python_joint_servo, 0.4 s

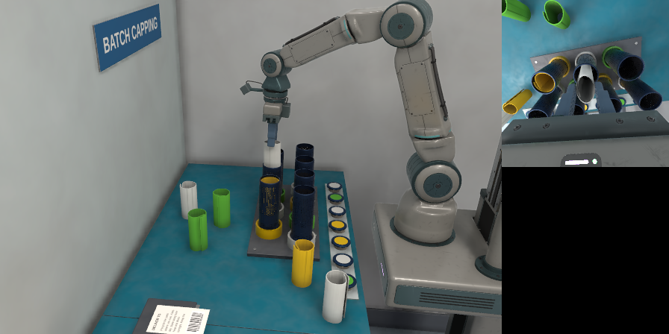R joints 1 13 -22 107 6 60 -22, 479 -151 266, 3 0 -100, -6 -100 0, 30. Torso joints 488. Base. Camera 369 1061 756, 13 -89 -43, -99 -14 0
arm.servo_j([0.011, 0.218, -0.392, 1.866, 0.111, 1.047, -0.387])
arm.gripper.move(0.030)
torso.move(0.488)
base.move(0.000, 0.000, 0.000)

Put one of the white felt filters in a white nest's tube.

arm.servo_j([0.035, 0.277, -0.374, 1.975, 0.159, 0.868, -0.433])
arm.gripper.move(0.026)
